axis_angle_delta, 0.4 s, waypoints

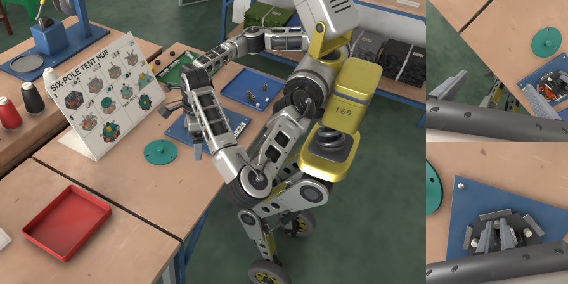R 449 114 38, 0 0 -100, 49 -87 0, 12. L 271 377 240, 0 0 -100, 60 -80 0, 110. Base. Camera -110 1018 997, 32 -63 -71, -87 -48 4

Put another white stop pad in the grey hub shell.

right position: 0.0 0.0 0.0; gripper: 2.3
left position: 0.0 0.0 0.0
base: 0.0 0.0 0.0
